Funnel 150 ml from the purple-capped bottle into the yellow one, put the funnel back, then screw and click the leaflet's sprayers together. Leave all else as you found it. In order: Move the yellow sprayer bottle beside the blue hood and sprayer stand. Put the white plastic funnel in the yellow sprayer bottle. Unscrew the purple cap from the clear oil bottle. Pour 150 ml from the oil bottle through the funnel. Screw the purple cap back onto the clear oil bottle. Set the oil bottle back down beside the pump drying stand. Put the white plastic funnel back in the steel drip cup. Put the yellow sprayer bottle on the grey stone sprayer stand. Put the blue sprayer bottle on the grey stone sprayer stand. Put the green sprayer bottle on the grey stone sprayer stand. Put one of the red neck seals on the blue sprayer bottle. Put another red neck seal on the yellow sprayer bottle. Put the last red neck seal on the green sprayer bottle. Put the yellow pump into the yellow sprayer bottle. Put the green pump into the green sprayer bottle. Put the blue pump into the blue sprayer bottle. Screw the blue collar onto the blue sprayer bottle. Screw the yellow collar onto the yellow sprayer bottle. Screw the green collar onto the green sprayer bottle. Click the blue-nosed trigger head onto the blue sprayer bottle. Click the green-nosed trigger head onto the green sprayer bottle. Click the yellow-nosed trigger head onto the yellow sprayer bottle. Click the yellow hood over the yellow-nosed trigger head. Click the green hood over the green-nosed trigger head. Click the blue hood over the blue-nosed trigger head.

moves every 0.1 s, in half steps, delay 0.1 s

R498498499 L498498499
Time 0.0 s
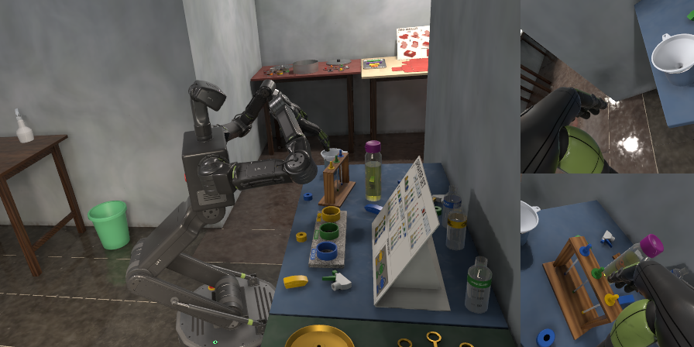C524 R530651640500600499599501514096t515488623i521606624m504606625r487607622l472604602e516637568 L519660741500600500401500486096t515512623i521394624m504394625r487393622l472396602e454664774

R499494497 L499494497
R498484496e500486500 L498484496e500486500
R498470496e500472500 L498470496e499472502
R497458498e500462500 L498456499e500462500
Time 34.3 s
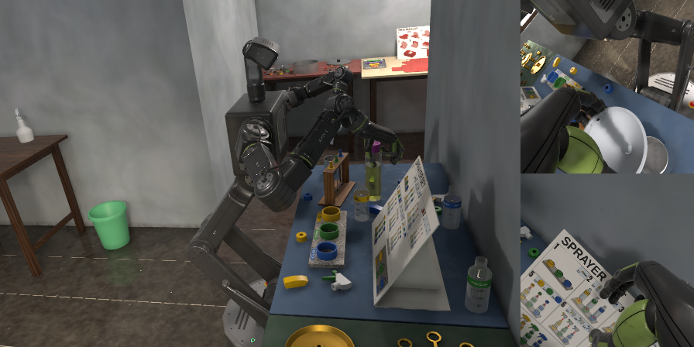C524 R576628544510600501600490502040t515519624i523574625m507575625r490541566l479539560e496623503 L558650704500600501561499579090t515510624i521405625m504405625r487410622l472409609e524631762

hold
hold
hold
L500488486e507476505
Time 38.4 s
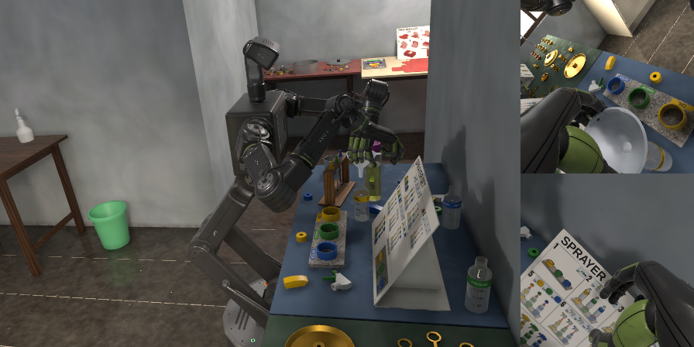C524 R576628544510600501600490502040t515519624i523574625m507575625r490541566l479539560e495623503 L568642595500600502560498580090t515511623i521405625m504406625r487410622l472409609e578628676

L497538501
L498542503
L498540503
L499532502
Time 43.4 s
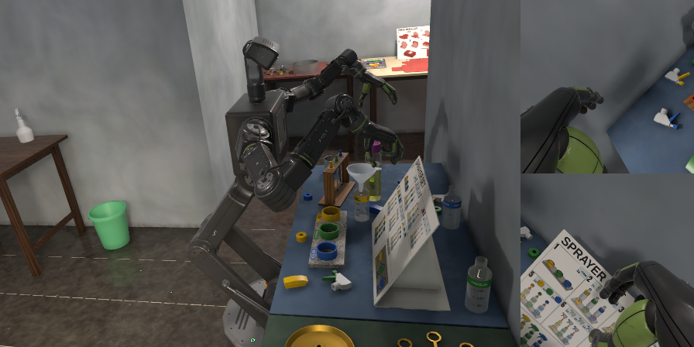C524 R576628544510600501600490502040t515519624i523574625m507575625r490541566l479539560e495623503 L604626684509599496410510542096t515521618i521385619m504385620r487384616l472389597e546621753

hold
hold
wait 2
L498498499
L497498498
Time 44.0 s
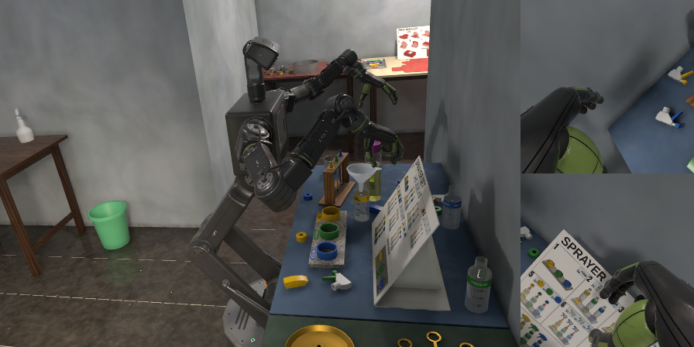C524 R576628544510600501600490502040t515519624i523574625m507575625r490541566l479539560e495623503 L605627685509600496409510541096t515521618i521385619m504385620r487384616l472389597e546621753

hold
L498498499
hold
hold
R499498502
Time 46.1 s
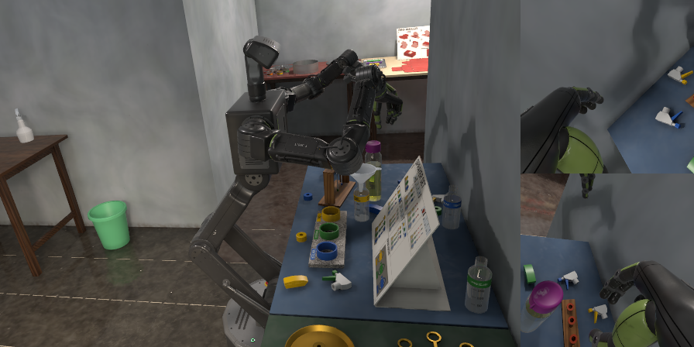C524 R593623616500600505577497564040t515519624i523574625m507575625r490541566l479539560e546618539 L605627684509600496409510541096t515521618i521385619m504385620r487384616l472389597e545619753

R482492575494482498500
R485494557496484499500
R488496535497490501500
R491498516
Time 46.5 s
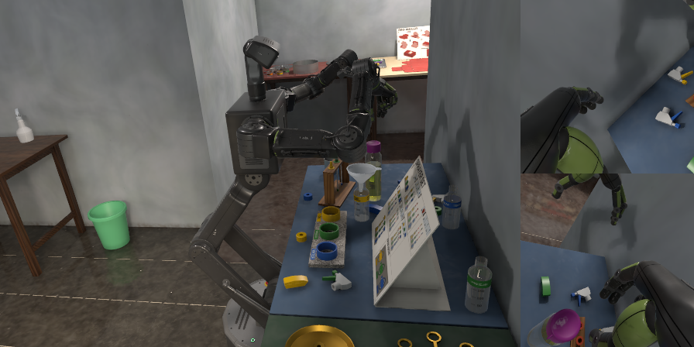C524 R590622631500600500568500574040t515519624i523574625m507575625r490541566l479539560e553615551 L605627684509600496409510541096t515521618i521385619m504385620r487384616l472389597e546619753

R495498504
hold
hold
hold
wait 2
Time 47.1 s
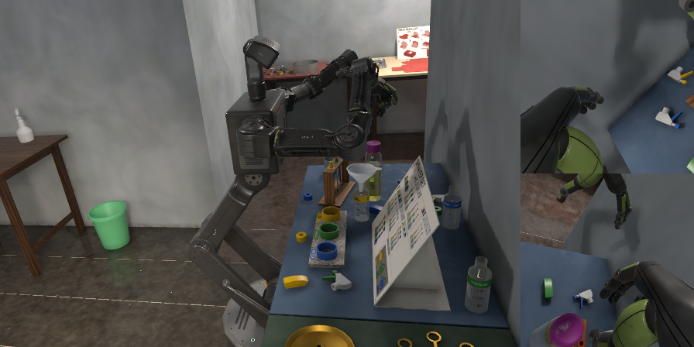C524 R590622633500600500567500574040t515519624i523574625m507575625r490541566l479539560e553614553 L605627684509600496409510541096t515521618i521385619m504385620r487384616l472389597e546619753

R498498496
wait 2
R497498498
hold
R497500498t500496500i501504500m500504500
R492520497t500484500i501516500m500515500
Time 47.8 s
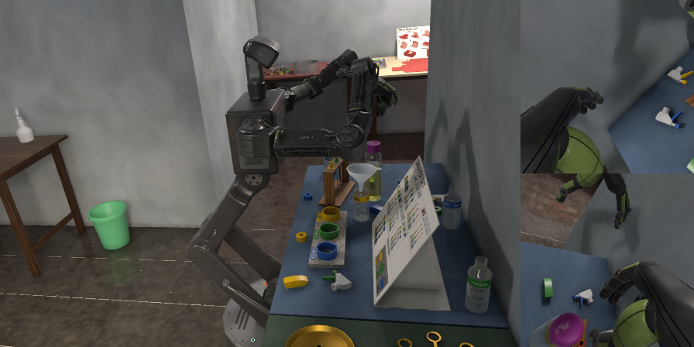C524 R590622633500600500567500574040t515519624i523574625m507575625r490541566l479539560e553614553 L605627684509600496409510541096t515521618i521385619m504385620r487384616l472389597e546619753

R489544495t500481500i500519500m500519500
R489558495t500485500i500514500 L497498498
R488558497
R489538498498500499500
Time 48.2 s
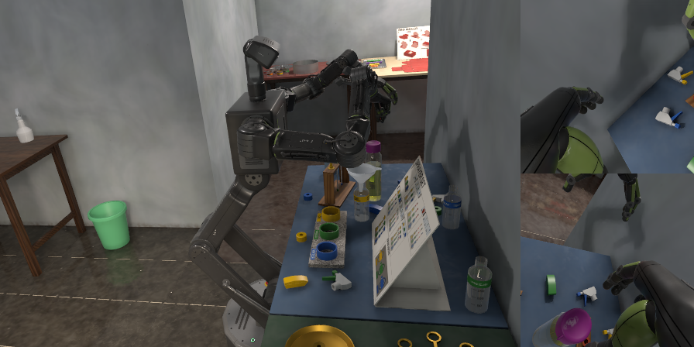C524 R588630632500600500567500574076t515502625i524593625m507593625r490541566l479539560e552620551 L605627684509600496409510541096t515521618i521385619m504385620r487384616l472389597e546619753

R494514498
hold
hold
R497510498
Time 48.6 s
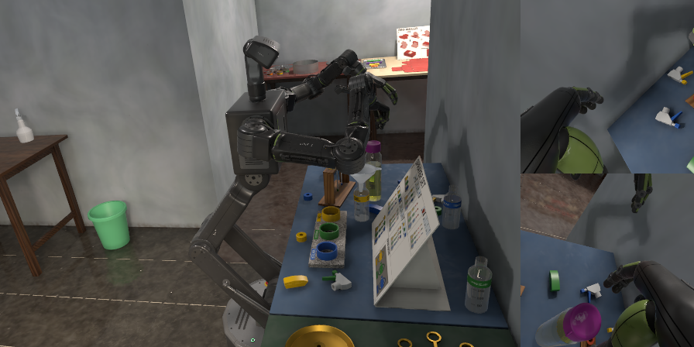C524 R587635632500600499567500574080t515499624i524594625m507595625r490541566l479539560e551623549 L605627684509600496409510541096t515521618i521385619m504385620r487384616l472389597e545619753

R497522498
R498538499502500501500
R498548499
R497552498
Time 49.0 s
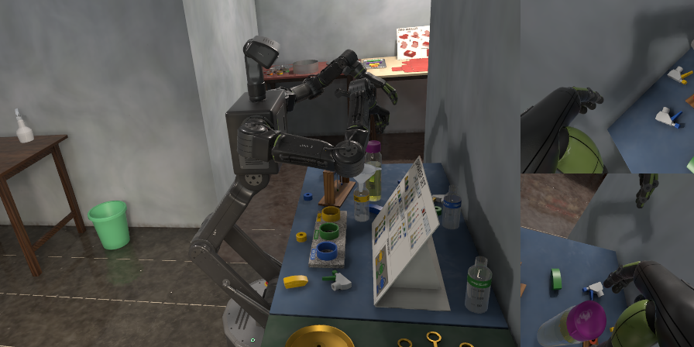C524 R587640632500600500567500574080t515499624i524594625m507595625r490541566l479539560e551626549 L605627684509600496409510541096t515521618i521385619m504385620r487384616l472389597e546619753

R497546498
R496532499
R498520499
R498508499
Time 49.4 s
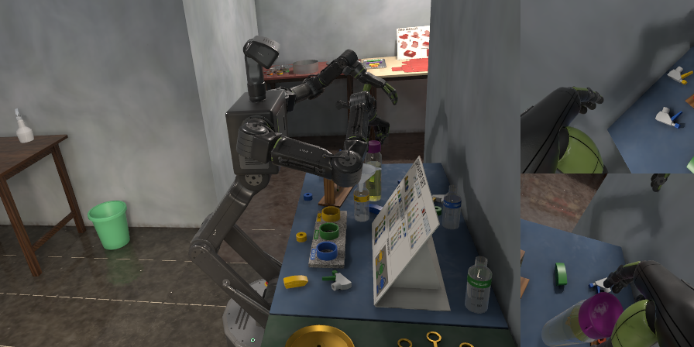C524 R587650632499600500567500574080t515499624i524594625m507595625r490541566l479539560e549633547 L605627684509600496409510541096t515521618i521385619m504385620r487384616l472389597e546619753

hold
hold
Rt500511500i500489500m500488501 Lt500490505i500513506m500512505r500512505l500510506
Ri500488500 Lt500489506
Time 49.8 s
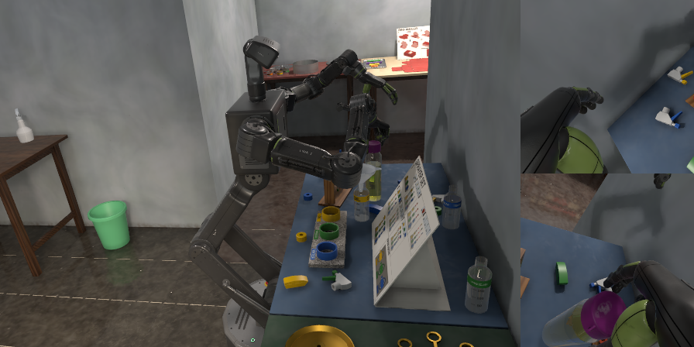C524 R587651632499600500567500574079t515499625i524594625m507594625r490541566l479539560e548634547 L605627684509600496409510541096t515521618i521385620m504385620r487385617l472389598e545619753

Rt500511500i500489500m500488500 Lt500489505i500507504m500510504r500510504
Rt500510500i500488500m500488500 Lt500497501i500503501m500502501
Rt500510500i500488500m500487500 Lt500498501m500501501
Rt500497500i500488500m500491500 Lt500494502i500502501m500504501
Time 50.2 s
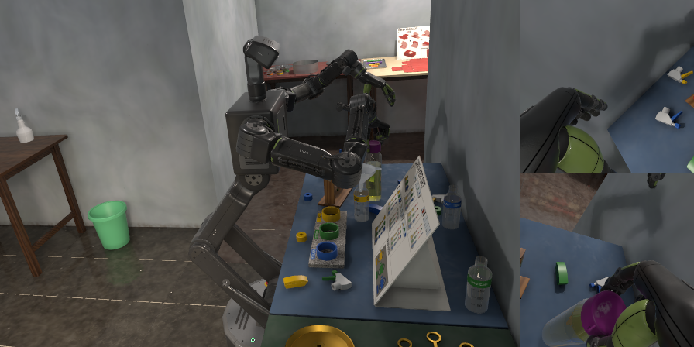C524 R587651632499600500567500574051t515512625i524578626m507578626r490541566l479539560e548634547 L605627684509600496409510541096t515510623i521398625m504396625r487397622l473402605e546619753

Rt501514498i499495499m499495498r500500499l500500499 Lt500499500i500498499m500501500
R497500498t502533493i498490497m499490495r500500497l500500497
Rt504547487i498486496m499486494l501500497 Lt500502500
Rt504542488i498481495m500482494r500500497 Li500499500
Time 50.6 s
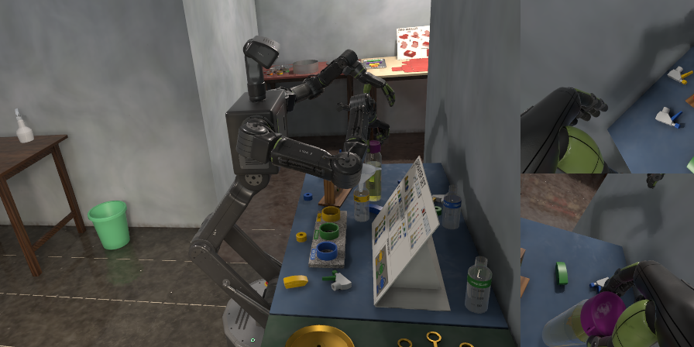C524 R587651632499600500567500574048t515513624i524577625m506577625r490541564l479539558e548634547 L605627684509600496409510541096t515508624i521398625m504398625r487397622l473402605e546619753

Rt504542487i498477494m500478493r500500497l501501497 L503496495496500502500
L517494490490504508500
R498494499r499500497l500500498 L538490480481508516500
R498488499r499500497l500500498 L562484470471512524500
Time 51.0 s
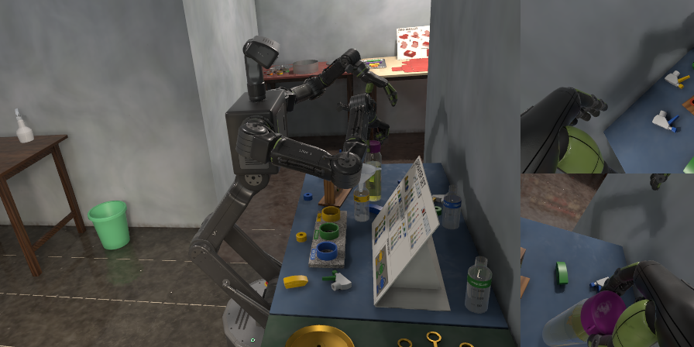C524 R587651632499600500567500574047t514514624i524576625m507577625r491541561l479540554e548634547 L607626683504599491410508542096t515509624i521397625m504397625r487397622l473402605e547620752

R498470499 L575482462463514533500
R498446499500502500500 L575484454458516537500
R496416499500506500500i497478495r500501498l500501499 L557488445456516535500
R492392502501514498500 L534492433456516535500
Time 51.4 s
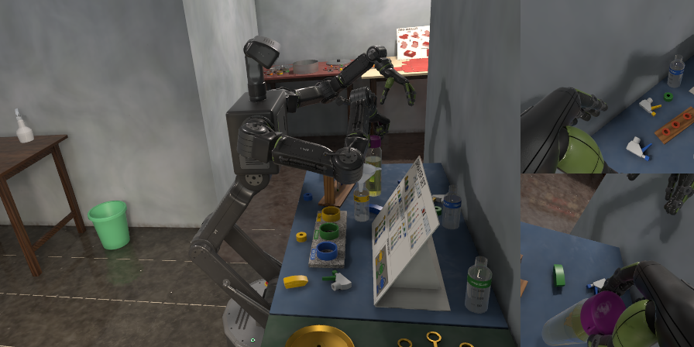C524 R588644632499600500568501573047t514514624i524576625m507576625r490540558l479540553e550630548 L622623673477590464414499551096t515509624i521397625m504397625r487397622l473402605e560622740

R490378500501520498500 L509496424457516538500
R490370500500524500500t505542487r500501499l500501499e509392516 L489502417457516538500
R489370502500528500500e497368512 L471516419456516535500e514550461
R486378503500532500500e482360512 L455532431456516535500
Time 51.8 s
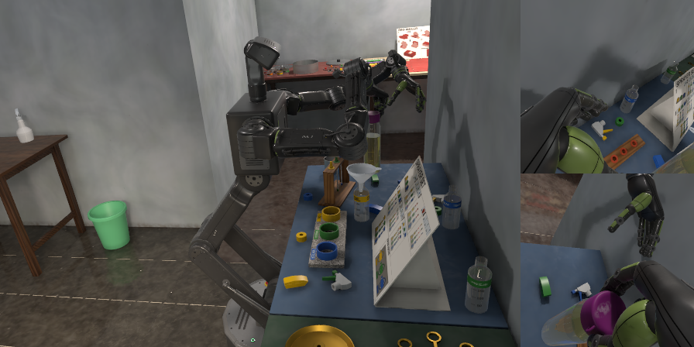C524 R587619632499600500579501561047t515514624i524576625m507576625r490542557l478541551e553613552 L623622656449564443423495563096t515509624i521397625m504397625r487397622l473402605e569628726

R482400505500538500500r500502499e475378515 L439550451458514537500
R477436509501546498500e473402518 L424576470460514538500
R474480509501550498500e477430516 L415586483462516534500
R475526507498552499500e483450515 L414586487461516532500
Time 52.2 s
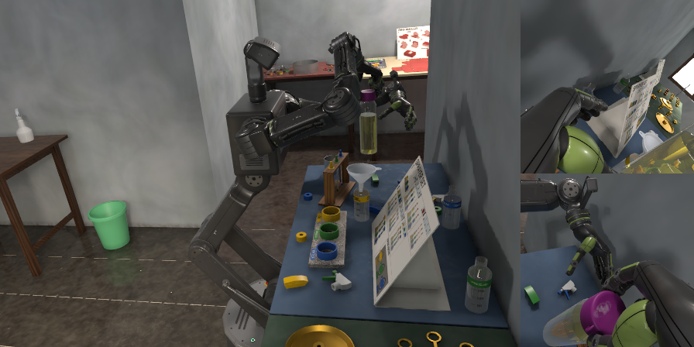C524 R583602634500600500594500534047t515514625i524576625m507576625r490543556l478541551e548586555 L609634646429528435432496573096t515509624i521397625m504397625r487397622l473402605e564645725

R479566505500550500500e491474516 L429572487467512526500
R486590503500546500500e506502519 L451550490479508520500
R490588500500538500500e515518520 L470528494490506510500
R494566501500528500500e516518519
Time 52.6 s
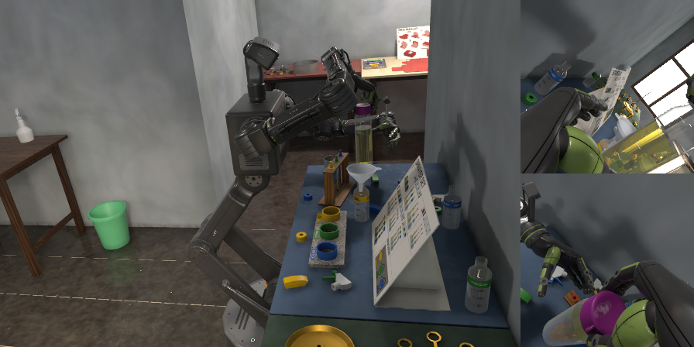C524 R579618635499600499600500499047t515514625i524576625m507576625r490543556l478541551e546581558 L595647645421502438438501579096t515509624i521397625m504397625r487397622l473402605e553662726

R496538499500516500500e511512512
R496512499500506500500e504504505 L497498498500500500500
hold
hold
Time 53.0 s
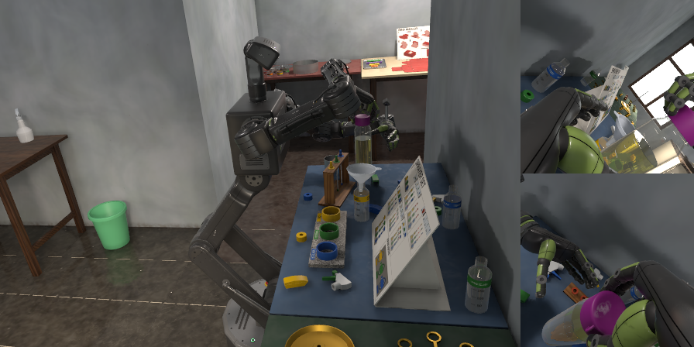C524 R579626635499600499599500489047t515514625i524576625m507576625r490543556l478541551e549583561 L595647644421501439439501579096t515509624i521397625m504397625r487397622l473402605e551663726

hold
hold
hold
L484496489
